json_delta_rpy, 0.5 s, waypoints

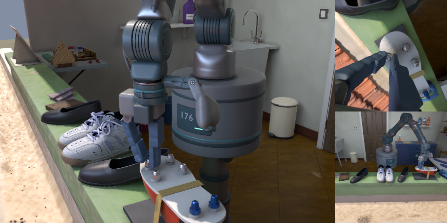R 590 184 146, -1 0 -100, -30 95 0, 12. Base. Camera 1060 598 470, -74 -59 -33, -62 79 -1

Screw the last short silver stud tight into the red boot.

{"arm": {"position": {"x": 5.2, "y": -3.3, "z": -1.4}, "rotation": {"roll": -0.4, "pitch": -0.5, "yaw": -67.6}, "grip": 0.11}, "base": {"forward": 0.2, "left": 0.1, "turn_left": 0.0}}
